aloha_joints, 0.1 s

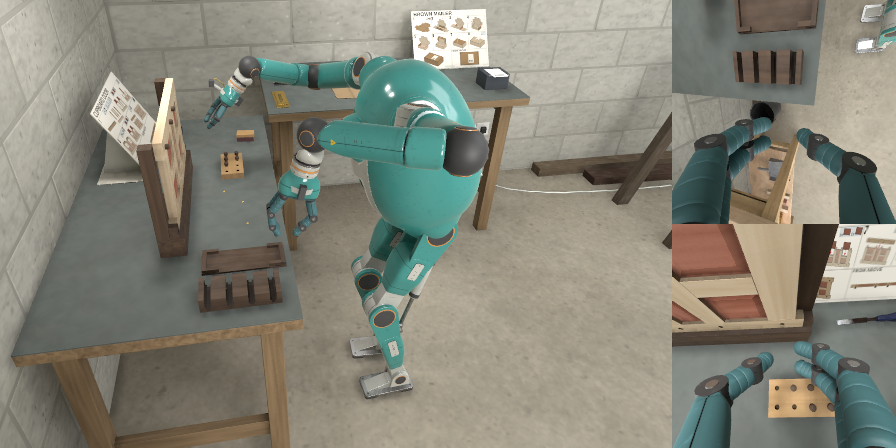R joints 41 67 -11 110 54 -77 125, 574 -363 962, 63 3 -77, 2 -100 -2, 22, tips 0 -20 146, 12 19 147, -12 19 147. L joints 115 114 -94 127 96 -73 36, 396 398 1021, 28 0 -96, -96 3 -28, 27, tips 0 23 146, 12 -22 147, -12 -22 147. Torso joints 455. Base. Camera 481 1363 1703, -16 -80 -57, -98 19 1
[2.004, 1.983, -1.649, 2.216, 1.681, -1.270, 0.621, 0.22, 0.000, 0.023, 0.146, 0.012, -0.022, 0.147, -0.012, -0.022, 0.147, 0.724, 1.169, -0.194, 1.920, 0.941, -1.345, 2.176, 0.18, 0.000, -0.020, 0.146, 0.012, 0.019, 0.147, -0.012, 0.019, 0.147, 0.455, 0.000, 0.000, 0.000]

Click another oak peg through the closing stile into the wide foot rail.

[2.004, 1.983, -1.649, 2.215, 1.681, -1.271, 0.621, 0.22, 0.000, 0.023, 0.146, 0.012, -0.022, 0.147, -0.012, -0.022, 0.147, 0.809, 1.159, -0.285, 1.781, 1.046, -1.485, 2.089, 0.17, 0.000, -0.020, 0.146, 0.012, 0.019, 0.147, -0.012, 0.019, 0.147, 0.454, 0.000, 0.000, 0.000]
